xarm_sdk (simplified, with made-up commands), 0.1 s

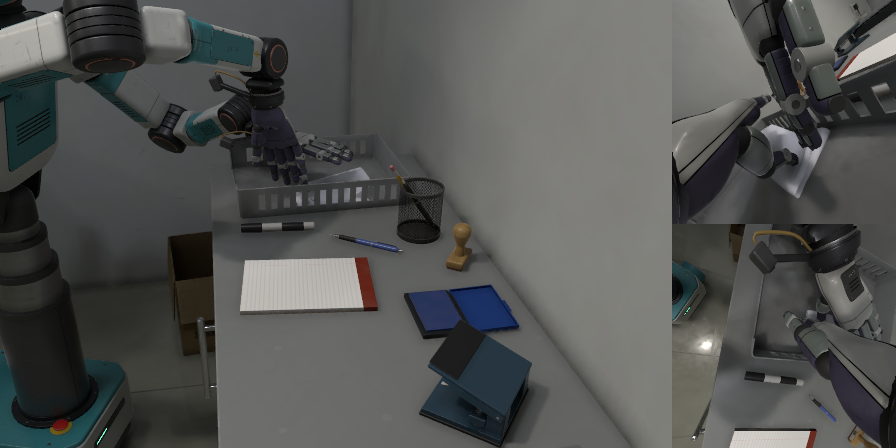R 539 -6 850, -2 -61 -79, 17 78 -60, 26, tips 56 104 74, 27 140 92, 4 151 96, -17 141 93, -40 120 81. L 614 107 795, 47 -18 -86, -81 31 -50, 93, tips 15 -30 122, 27 -140 92, 4 -150 96, -18 -141 93, -38 -121 80. Camera 839 -1096 1349, -13 87 -47, 99 15 1
right.set_servo_cartesian([539.3, -6.1, 850.2, -142.8, 4.9, 171.3])
right.set_gripper_position(240)
right.move_thumb(55.7, 104.1, 74.1)
right.move_index(26.6, 140.0, 92.0)
right.move_middle(4.4, 150.8, 95.9)
right.move_ring(-17.4, 141.3, 92.7)
right.move_little(-39.8, 119.8, 81.0)
left.set_servo_cartesian([614.2, 107.1, 794.6, -149.8, 0.0, -111.4])
left.set_gripper_position(850)
left.move_thumb(15.3, -29.6, 122.3)
left.move_index(26.8, -140.4, 92.2)
left.move_middle(4.0, -150.4, 96.4)
left.move_ring(-17.7, -141.1, 92.7)
left.move_little(-38.4, -121.1, 80.4)

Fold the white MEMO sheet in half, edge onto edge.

right.set_servo_cartesian([559.8, -7.1, 850.4, -142.8, 4.9, 174.3])
right.set_gripper_position(236)
right.move_thumb(55.6, 103.9, 74.3)
right.move_index(26.5, 140.1, 92.0)
right.move_middle(4.4, 151.0, 95.9)
right.move_ring(-17.5, 141.4, 92.6)
right.move_little(-39.6, 119.3, 81.7)
left.set_servo_cartesian([614.5, 107.1, 794.4, -149.8, 0.0, -111.4])
left.set_gripper_position(847)
left.move_thumb(15.4, -29.2, 122.4)
left.move_index(26.7, -140.6, 92.1)
left.move_middle(4.0, -149.8, 96.1)
left.move_ring(-17.2, -141.0, 93.5)
left.move_little(-38.0, -120.6, 81.0)
